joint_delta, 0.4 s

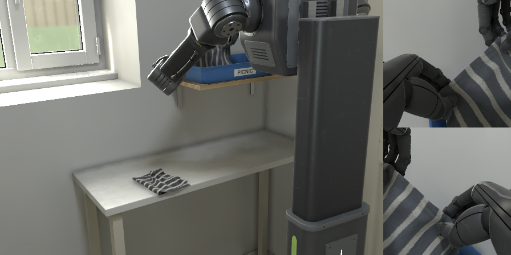R joints 42 34 -33 105 38 -52 22, 630 -119 1249, 44 30 -85, 79 32 52, 0, tips 15 38 102, 18 50 105, 3 51 106, -11 47 101, -23 45 92. L joints 49 16 -48 104 7 -68 45, 618 -9 1248, 49 -19 -85, -83 19 -52, 0, tips 15 -38 102, 19 -51 106, 4 -50 105, -11 -45 102, -23 -46 92. Torso joints 938. Base. Camera -850 758 1420, 86 -42 -29, -44 -90 -3

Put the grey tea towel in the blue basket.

R538473475422525491468499t500513494i499487495m500493497r500500500l500500500 L518487502427540520476500t500485493i499512496m500506498r500501500l500501500
